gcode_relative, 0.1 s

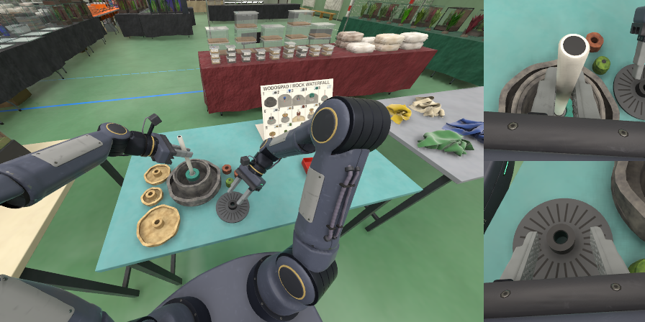R 360 -126 58, -20 72 -67, 97 26 -1, 53. L 518 -1 192, 19 -74 -64, -97 -25 0, 15. Base. Head -21 47. Camera 47 -30 606, 63 -25 -73, -37 -93 0

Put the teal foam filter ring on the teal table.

T1 G91 G1 X10.8 Y10.7 Z11.5 A-3.9 B0.1 C-2.1 S63.3
T2 G91 G1 X-0.8 Y5.4 Z10.4 A0.0 B0.0 C0.0 S1.4
